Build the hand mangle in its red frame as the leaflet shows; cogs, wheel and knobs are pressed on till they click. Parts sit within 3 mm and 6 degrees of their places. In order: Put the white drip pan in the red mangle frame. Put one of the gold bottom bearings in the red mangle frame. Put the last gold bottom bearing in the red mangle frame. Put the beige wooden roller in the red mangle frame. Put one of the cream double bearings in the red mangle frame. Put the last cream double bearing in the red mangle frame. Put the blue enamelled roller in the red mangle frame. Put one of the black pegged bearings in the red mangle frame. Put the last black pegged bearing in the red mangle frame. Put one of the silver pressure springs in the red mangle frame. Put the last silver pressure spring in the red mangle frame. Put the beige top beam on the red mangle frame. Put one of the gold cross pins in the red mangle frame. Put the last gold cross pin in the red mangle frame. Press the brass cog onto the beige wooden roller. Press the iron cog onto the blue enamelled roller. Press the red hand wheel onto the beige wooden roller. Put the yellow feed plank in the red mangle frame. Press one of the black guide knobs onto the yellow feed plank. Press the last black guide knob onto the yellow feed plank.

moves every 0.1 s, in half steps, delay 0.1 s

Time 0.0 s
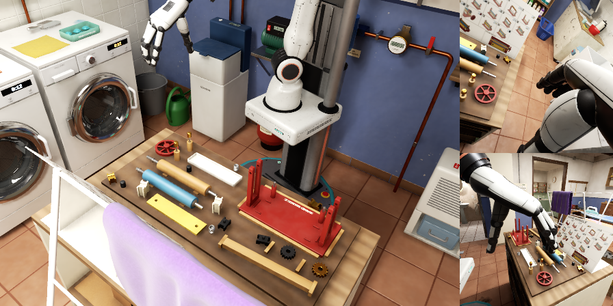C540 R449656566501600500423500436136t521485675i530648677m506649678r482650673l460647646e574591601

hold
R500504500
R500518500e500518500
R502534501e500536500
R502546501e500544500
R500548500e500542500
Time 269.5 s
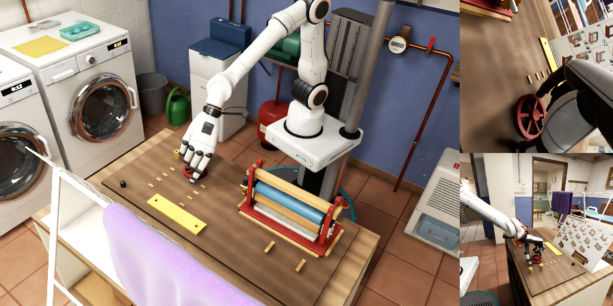C540 R474726494466594504487500401063t521508676i521622678m509562606r486557594l470555585e570610572

Rt500504500i500498500
Rt502509500i501492500m500500497r500500497l500500497
Rt502516500i501485500m500499495r500500496l501500496
Rt502519499i501482499r500500496l501501496
Rt503523498i502479498m500500495r500500496l501501496
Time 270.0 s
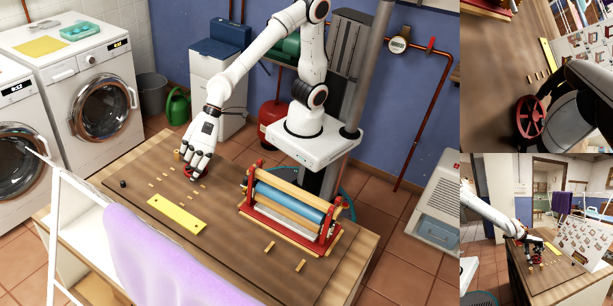C540 R474726494466594504487499401055t520513677i521617678m509561601r486557590l470556581e570610572

Rm500500495r500500496
Rt503523498i502480498m500500496r500501496l500501497
Rm500500496r500501496l500501497
Rm500500496r500501496l500501497
R500502500m500500496r500501496l500501497
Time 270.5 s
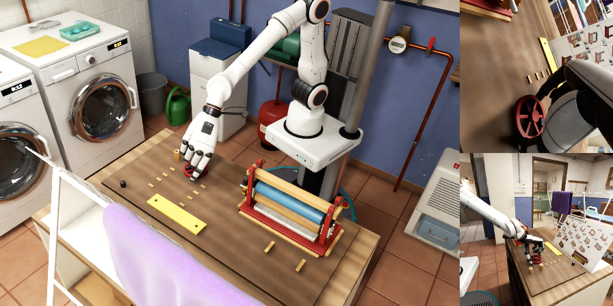C540 R474726494466594504487499401054t520513676i521616678m509561594r486558583l470558575e570610572

R501486498m500501496l500501497
R504466498497500497500r499502498l500501498
R508450494494502489500t501523498m500502498r499502498l500501499
R512448489491504477500
R519452482488506465500
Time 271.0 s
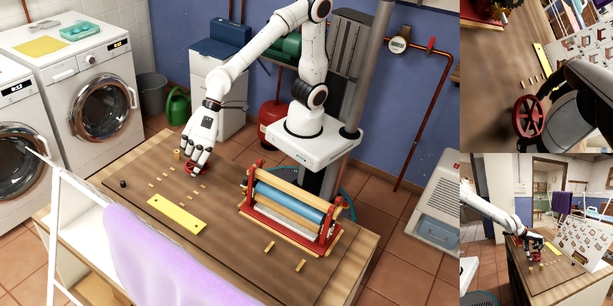C540 R476718492474597500486497401055t521514676i521616678m509564589r486560580l469559572e572610573

R524458478483508456500
R528466477481510452500
R527474475478510452500
R529482475478510452500
R528486477475510452500
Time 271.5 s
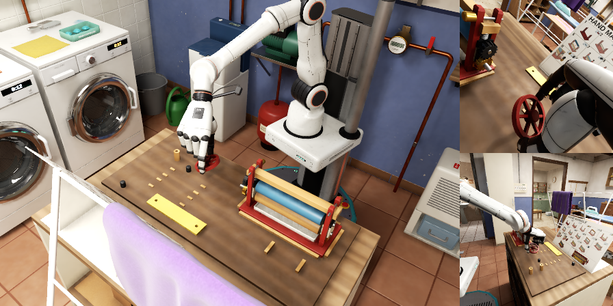C540 R485710484515597483474487404055t520514676i521616678m509564589r486560580l469559572e564612570

R528492477474508454500
R530498478474508454500
R531504477474510454500
R531508477473510455500
R532514478471510457500
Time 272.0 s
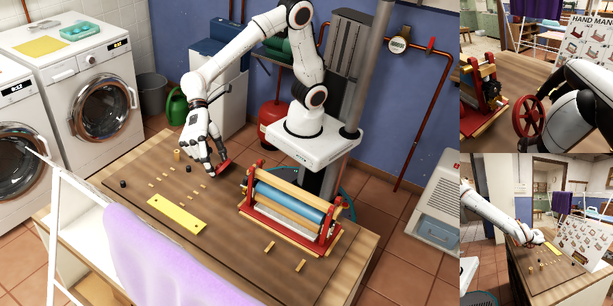C540 R495709476550576459459479411055t520514676i521616678m509564589r486560580l469559572e553615567

R532520478471510457500
R534526476469508457500
R532532478469508460500
R529532482475508468500
R522528487480506475500
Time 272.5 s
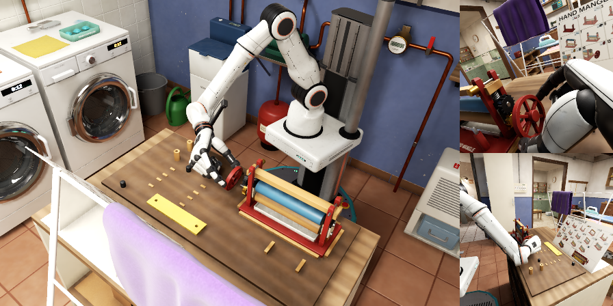C540 R504714468568540438443475422055t519514676i521616678m509564589r486560580l469559572e539623561

R512514495489504485500
R506506500
hold
R502498501
hold
hold
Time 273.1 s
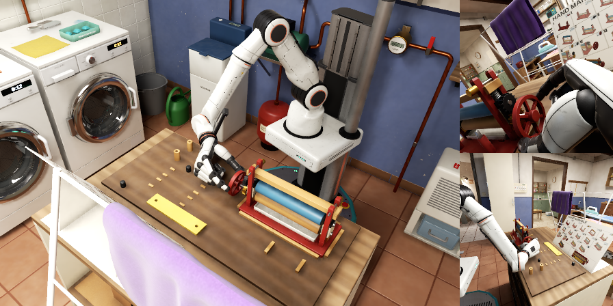C540 R506716467569533435440475424055t519514676i521616678m509564589r486560580l469559572e536626559

hold
R501498498498498499500
R501496496497496497500
R503498497t504523499i502479498r500501499
R504498498
hold
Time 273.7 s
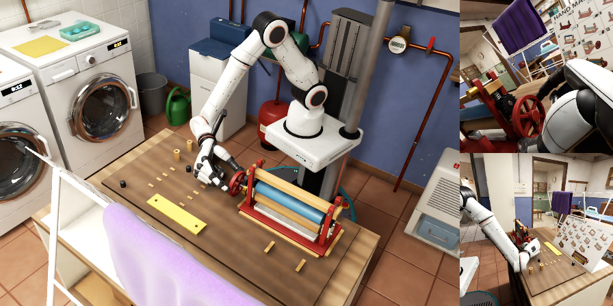C540 R506716466570531436441475423055t520514677i521616678m509564589r486561579l469560572e535627558

hold
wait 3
R503496500
R504496498
R507498498
R507498498
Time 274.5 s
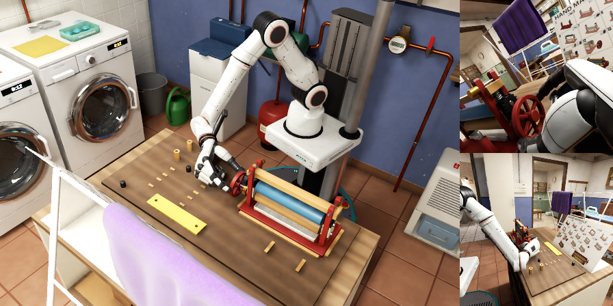C540 R507716466570531436441475423055t520514677i521616678m509564589r486561579l469559572e536626558

hold
hold
hold
hold
hold
R508498497498500499500
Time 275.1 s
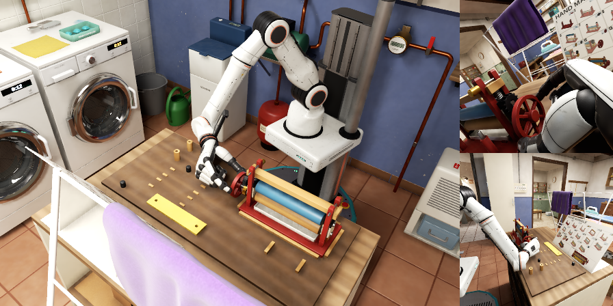C540 R507716465570531436441475423055t520514677i521616678m509564589r486561579l469559572e536626558

R515498492497498497500t503522498i501481498
R516498490
R512498492
R510498495t503521498
R508498497
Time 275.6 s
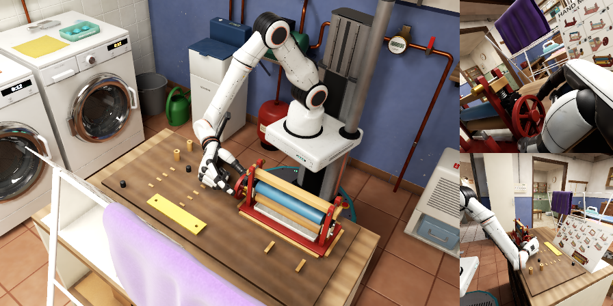C540 R510716463571530436442474423055t520514677i520616678m509564589r486561579l469559572e536626556

Ri502482498
hold
R502498501
R498498506
R495498506
R493496508
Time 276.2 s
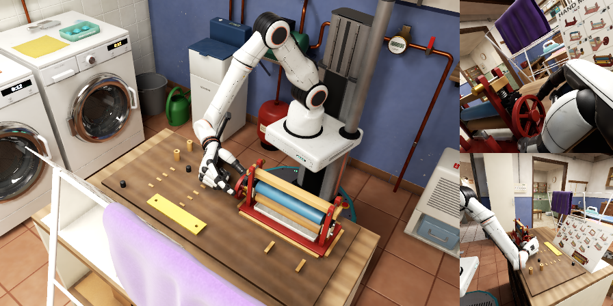C540 R510716463571530436442474423055t520514677i521617678m509564589r486561579l469560572e536627556

R493496508
hold
Rt502520499
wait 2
R496498505t501510500i501491500
Rt500500499i500499500
Rt500499500i500501500
Rt500499500i500501500
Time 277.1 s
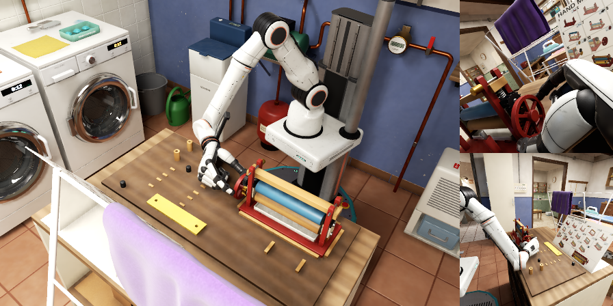C540 R509716464571530436442474423058t521512676i521618678m509564589r486561579l469560572e535627556

Rt500499500i500502500
Rt500498500i500503500
Rt500493500i500508500m500499506r500498505l501497503
Rt500495500m500499508l500498504
Rm500500508r500496506l501498508
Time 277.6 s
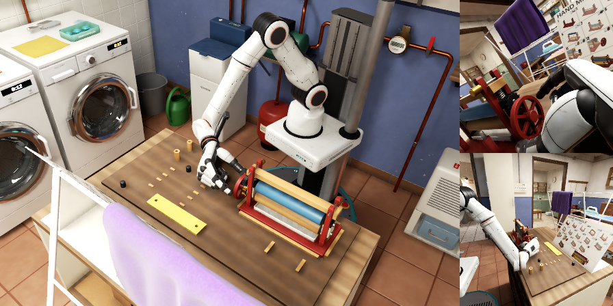C540 R509716464571530436442474423067t521506677i521626678m509563595r486559583l469557575e535627557

Rm500500508r500499508l501499505
Rm500499507r500499506
R502496501m500499506r500501505l500500502
Rr500500503l500500502
Rt501500500r500500503l500500502
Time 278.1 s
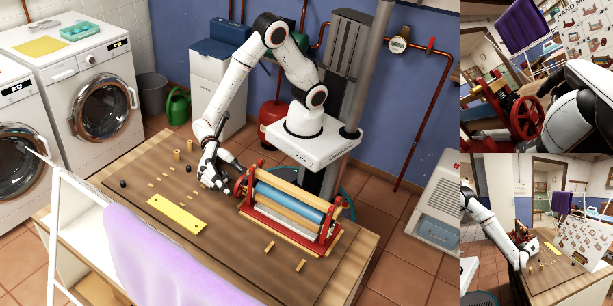C540 R509716464571530436442474423067t521506676i521627678m509562605r486557592l469556582e536627557

R493496508l501500502
R478492516502500501500l501500502
R461490508509502508500
R448492484521504518500l500499501
R438494462533506529500
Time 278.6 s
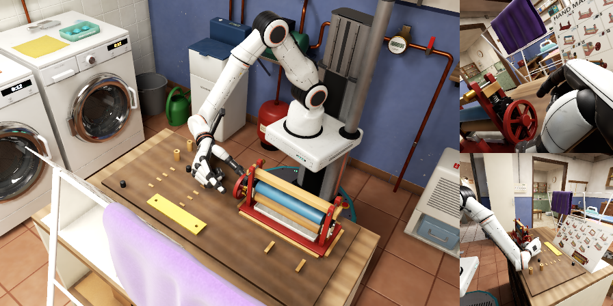C540 R501715464568538438442477422067t521506677i521627678m509562605r486557594l470556584e536626558

R428498448541508535500
R421496442543510540500
R419498441545512539500
R422498440545512539500
R423498439545512539500
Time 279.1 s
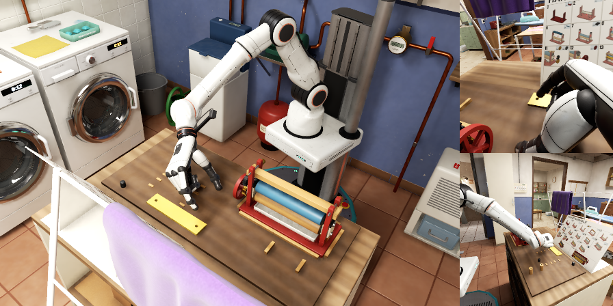C540 R479718450547578459443491419067t521506677i521627678m509562605r486557594l469555585e541624553

R431500445539510534500
R441498452533508529500
R461498469524506521500
R482496484
hold
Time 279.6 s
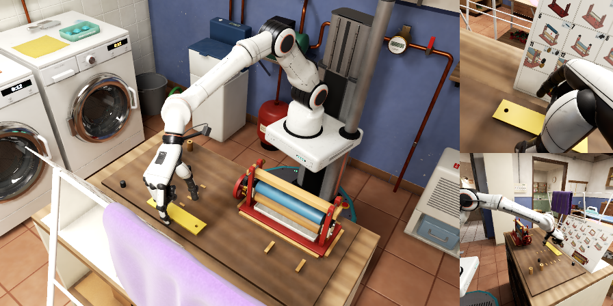C540 R465719441529593480439502421067t521506677i521627678m509562605r486557594l469555585e540629545

R502500501499502504500
hold
hold
Rt500506500i500495500
R502500501t500511500i500490500
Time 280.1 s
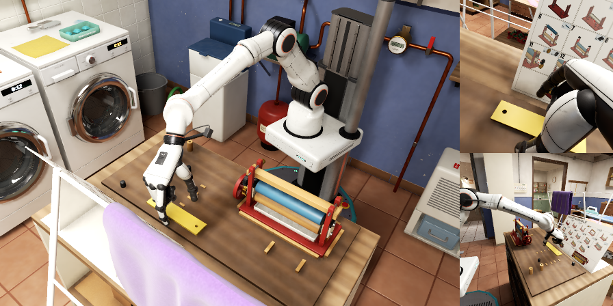C540 R465720441527594479439500421065t522507677i521625678m509562605r486557594l469555585e540628545

R502502501t500512500i500488500
R502504501t500510497i500488493
R500506503t500509491i501488485
R502508504t500510484i500495491
R503510503t500505489i501497491
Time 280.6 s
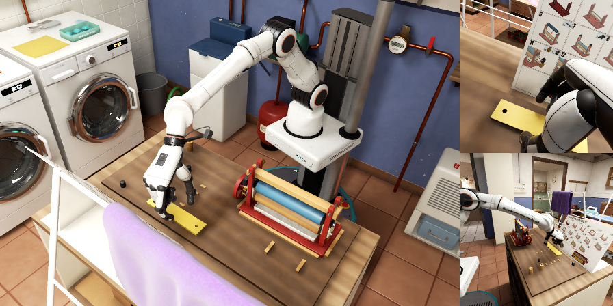C540 R465721441527594479439500421035t522527667i522605666m509562605r486557594l469555585e540629545

R502510501t500503492i500499497
R502510501t502506493i501496494
R502508501t500501498i500500498
R502508501
R502508501i500501501
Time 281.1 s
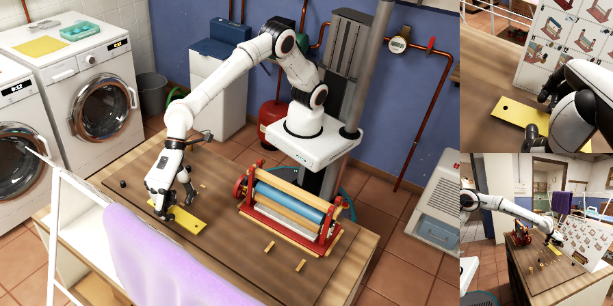C540 R465724440527594479439500421031t522530658i522603660m509562605r486557594l469555585e540629544

R502508501t500499501
R502506501
hold
R500502503
R500508503
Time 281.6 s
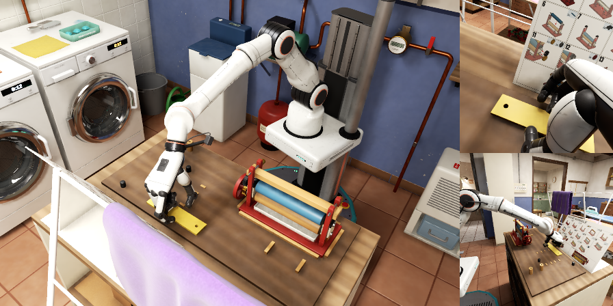C540 R465726440527594479439500421032t522529659i523603661m509562605r486557594l469555585e539630544

R500518503
R502522501
R502520501
R502510501
hold
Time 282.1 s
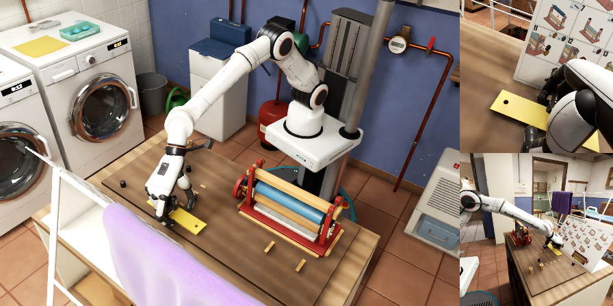C540 R465730441527594479439500421032t523529659i523603661m509562605r486557594l469555585e538631543

hold
Rt501506496i501495496
Ri502490496
hold
Rt499498502i500499499
Rt499500502i500498499m500500499r500500499l501500499
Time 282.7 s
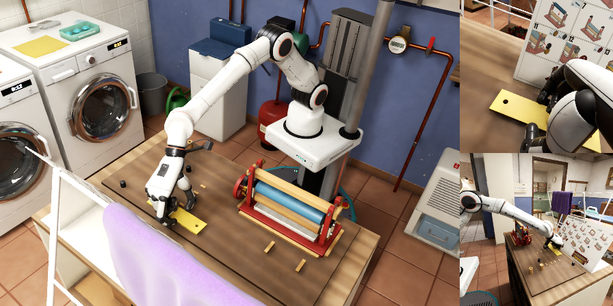C540 R465731440527594479439500421025t524533656i524597657m509562605r486557594l469555585e538631543

Rt499502501i500496498m500500496r500500496l501501497
Rt499503499m500499495l501501496
Rm500500495r500500496l500500496
Rm500500496r500501496l500501497
Rt500503499m500501497
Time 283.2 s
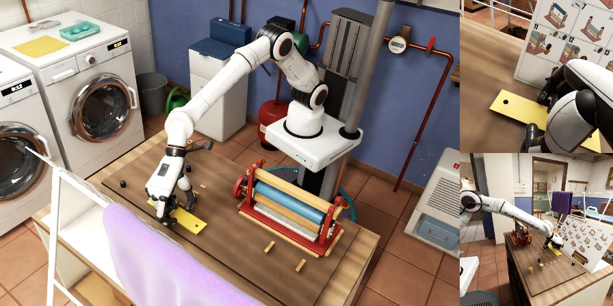C540 R465731440527594479439500421024t523533656i524596656m509562599r486557588l470556579e538631543

Rm500501498r499501497l500501498
R506500500
R515500492
R523500486t501505498i501495500m500500499r500501499
R527500484
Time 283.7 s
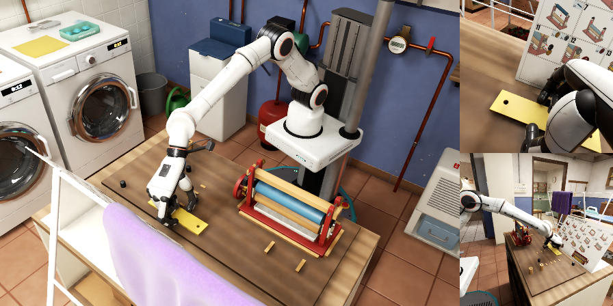C540 R467731439527594479439500421025t523533655i524596656m509563597r486558586l469557577e539631542

R520500489
R512500495
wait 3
Rt500502499i500498499
Rt501500500i500499500
Rt500499500i500501500
Rt500498500i500502500
R502500501t500497500i500503500
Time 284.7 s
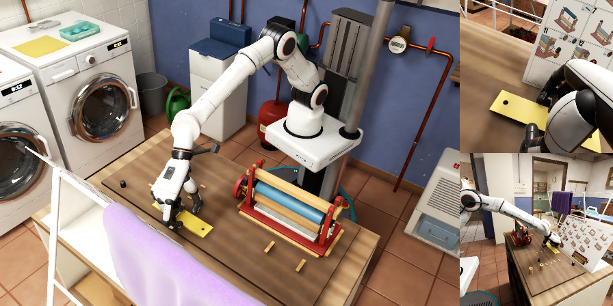C540 R470731437527594479439500421026t524532655i524596657m509563596r486559585l469557577e540630542

Rt499497502i500503500
Rt495496507i498507505m500500504r500500503l500500502
Rt501496507m500499506r500498504l501498504
Rt501496506i499503503m500499507r500499506l501498505
Rt499497502r500499504
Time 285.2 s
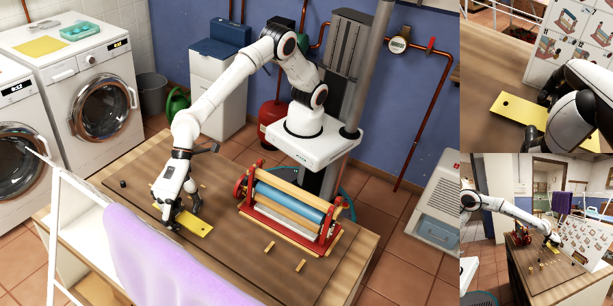C540 R469730437527594479439500421031t524531660i522604661m509562601r486557589l469556580e540630542

Rt499495502m500500503r500500503l501500503
Rt497496501r500500502
Rt494495501l500500501
R504506501t494495501r500500501
R500494506t493495501i500500499
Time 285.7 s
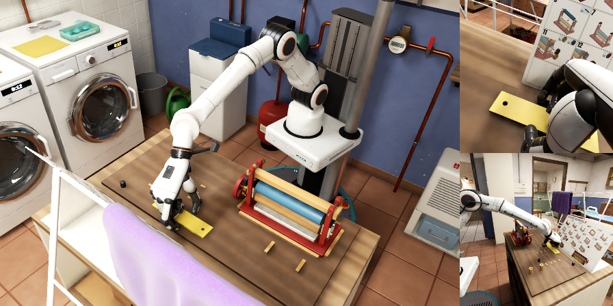C540 R470730437528594479439501421030t522531660i522604661m509561605r486557593l470555584e540630542

R492474512t493495501
R483454517
R476444519t504501499
R480460517t506502499
R492482509
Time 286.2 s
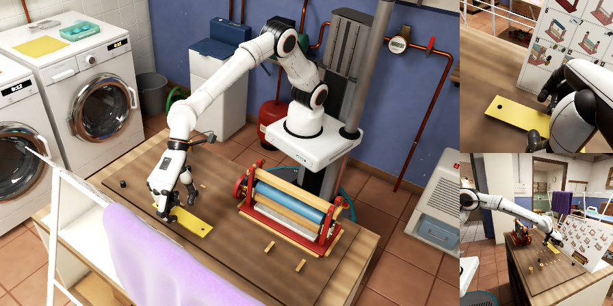C540 R466721440527594479438500421034t519528660i523604660m509561605r486557594l469555584e541628545

Rt503501500
Rt501501500
R500498503
R500504503
R499516504
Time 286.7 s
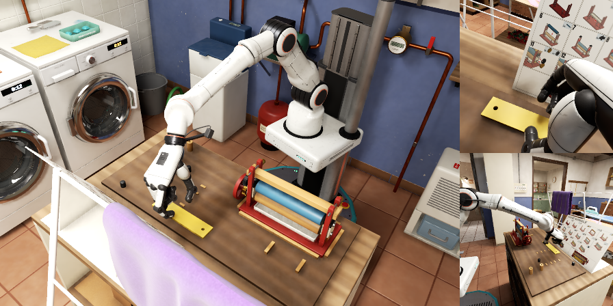C540 R465720441527594479439500421032t522529660i523604660m509561605r486557594l469555584e540628545

R500526506
R500528506500498500500
R500526503
R500524503
R500522503
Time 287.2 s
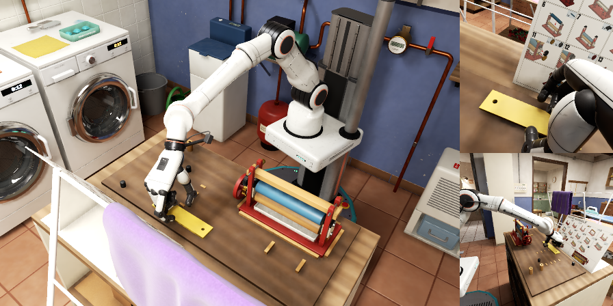C540 R465727441528594480439501420032t522529660i523604660m509561605r486557594l469555584e539630544

R500520503
R502516501
hold
hold
Rt501503496i501497496
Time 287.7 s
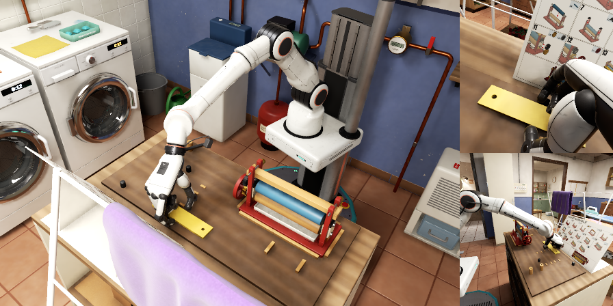C540 R465730442528594480439501420032t523530659i523604660m509561605r486557594l469555584e538631543

Rt501508496i501491496
Rt499501500i500499500
Rt499502501i500499500m500500498r500500498l501501498
Ri500499500m500500495r500500496l501501496
Rr500500496
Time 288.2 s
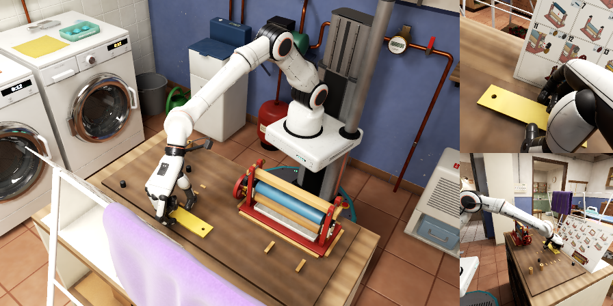C540 R465731441528594480439501420026t524533656i523599658m509562604r486557592l470556583e538631543

Rt500504498i501497498m500500495r500500496l501501496
Ri501497498m500500496r500500496l501501497
Rt500504498m500500496r500501496l500501497
R500498503t500505499i500496499m500501496r500501497l500501497
R500486503495500496500r499501497
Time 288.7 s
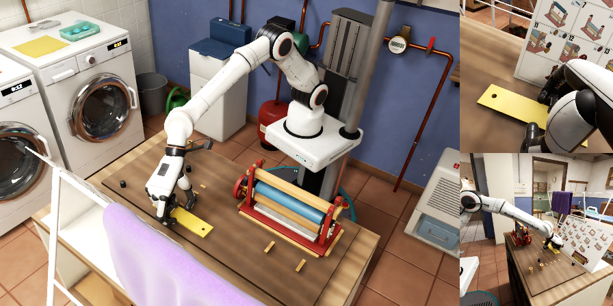C540 R465731441528594480439501420024t524534655i524598656m509562596r486558586l470557577e538631543

R500472503489502491500m500501498r499502498
R498458506482502481500
R498446506475502473500t501505499i501495499m500500498r500502498l500500499
R505424504480502480500m500501497r500501497l500501498
R520402501491500489500
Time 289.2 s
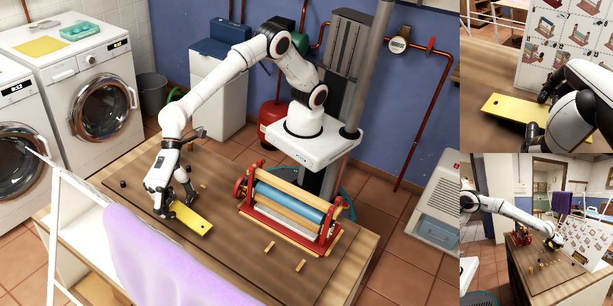C540 R465721441540585466438498422024t524535655i524597657m509563592r486560583l469558575e536630547

R545392500t500505498m500501498r500501498l500501498
R567398500m500500499
R585412500
R598420497
R606432497m500500499r499501499
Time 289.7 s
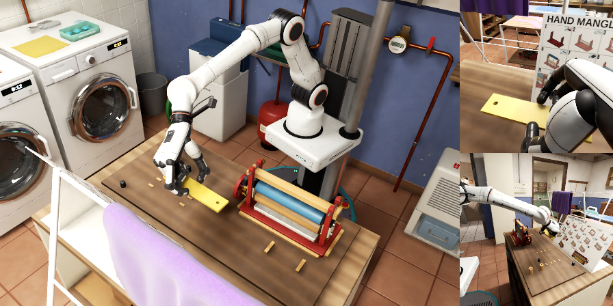C540 R481695441542584464437498422024t524535655i524598657m509564590r486561580l469559573e553618555

R613440498
R618450499
R618458499
R622464497
R623472498
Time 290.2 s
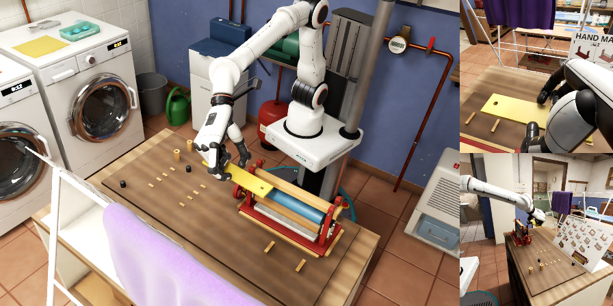C540 R512681439541584464437498422024t524535655i524598657m509564589r485561580l468559572e573610568

R623482498
R615492499
R598506500
R574520500
R545532500
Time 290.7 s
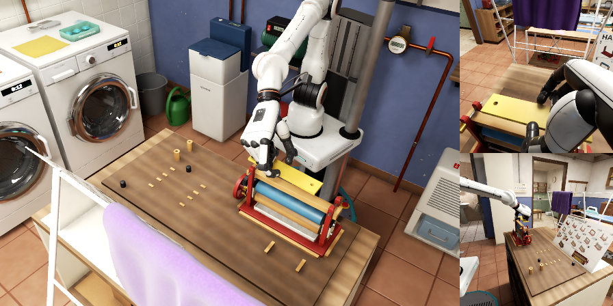C540 R542680438541584464437498422024t524535655i524598657m509564589r485561580l468559572e583609579

R523536501
R509522502
R503506503498500499500t500503499i500497499m500500501
Rm500499503r500499502l501499502
Rm500499505r500498504l501498503
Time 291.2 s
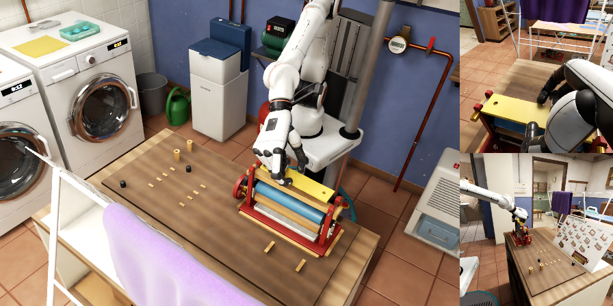C540 R547686438542583464438498422024t524535655i524598657m509564590r485561580l468559572e583609579

Rm500499505r500498504l501498504
R499498502r500499503l501499503
hold
hold
hold
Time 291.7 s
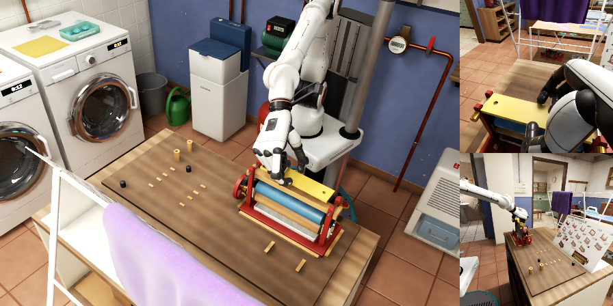C540 R547686438542583464438498422023t524535655i524598657m509563595r485559585l469557577e583609579

R497502503498498499500m500500501r500500501
R495506503497496497500
R495510503
R497512503
R500514503
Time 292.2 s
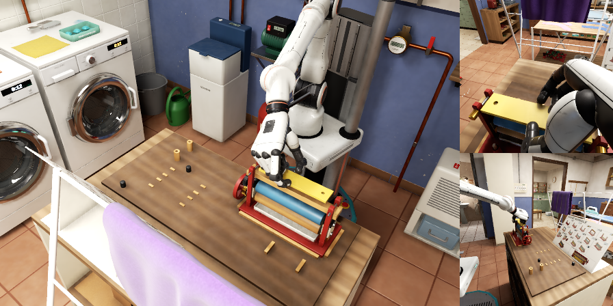C540 R546688438544582464439498421023t524535655i524598657m509563596r486559586l469557577e582609577

R500516503
R499516502
R499514502
R500508503
hold
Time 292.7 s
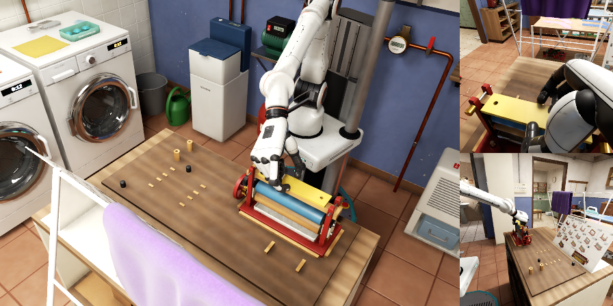C540 R546692438544582464439498421023t524535655i524598657m509563596r486559586l469557577e581609576

hold
Rr500500499
Rm500500499
Rt500501500i500499500m500500499
Rt500499500i500501500m500500501r500500501
Rt500498500i500502500m500500501
R502500501498500499500t500497500i500503500
Rt500497500i500503500
Rt498495505i498505505m500500501r500500501l500500501
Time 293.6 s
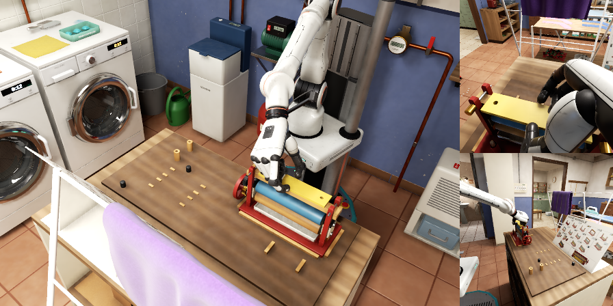C540 R546692438543583464439497421028t524533655i524601657m509563596r486559586l469557577e582609576

Rt497495508i498505508m500499505r500500503l501498504
Rt497497506m500499507l501498506
Ri500501502m500500506r500500503l501498506
Rm500500504r500500503l500500505
Rl500501505
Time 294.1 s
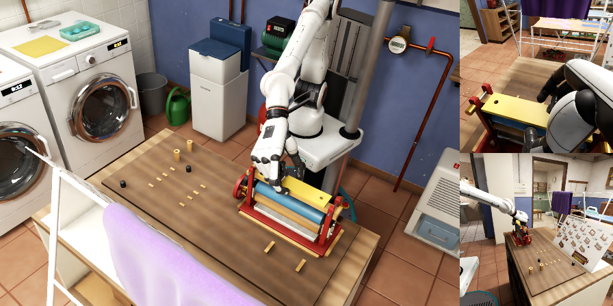C540 R546692438543583464439497421034t521528663i522606665m509562604r486559591l470554584e582609577

Rt501499500m500500501r500499502
hold
R499496502r500499501
R499476502r500499501l501501500
R499454502500496500500l501501499
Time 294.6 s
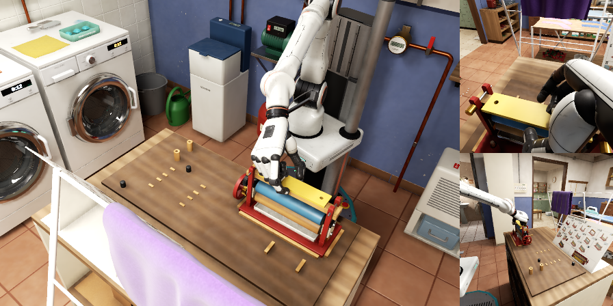C540 R546690438543582464439497421035t522527663i522606664m509562605r486558593l470556587e582609577

R502446501505490507500l500500498
R504456501506486511500
R504474501503490508500l500499498
hold
hold
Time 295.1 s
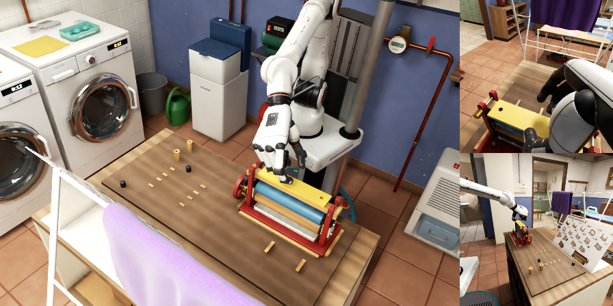C540 R547681438541586469445496416035t522527663i522606664m509562605r486557594l470555585e582609578

hold
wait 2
Rt501496504i500505505m500500506
Rt502484511i503519513m499502529
Rt498471513i506532512m498531558
Rt498468507i509528506m499577560
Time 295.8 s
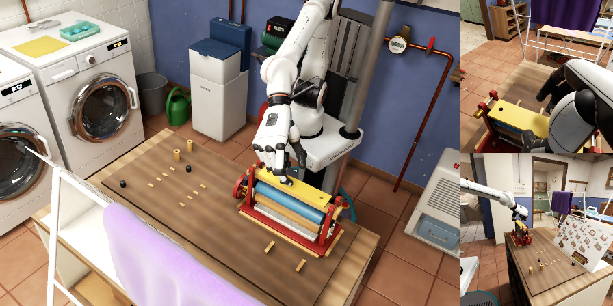C540 R547682438541586469445496416055t523515672i523622676m508562628r486557594l470555585e582609578

Rt498476501i509519500m502572536
Rt502488499m502547510
Rt501495499i502504499m501520500
hold
hold
